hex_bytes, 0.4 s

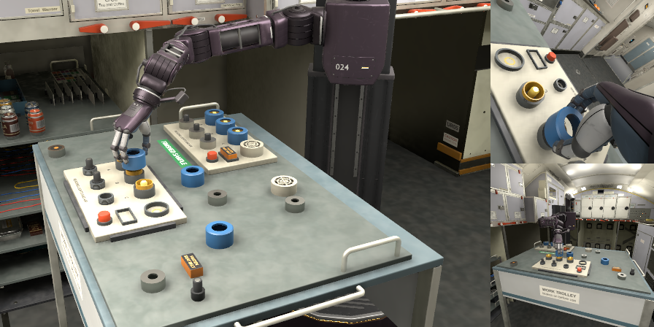R -249 545 1266, -3 100 0, -66 -2 -75, 47, tips 13 9 104, 20 67 105, 5 69 105, -8 36 47, -18 35 43. Base. Camera 1438, 0 41 91, 100 0 0

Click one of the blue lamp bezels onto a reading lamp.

7F18058AC81B7ED800997800800800800800800800800800800800800800800800800800800
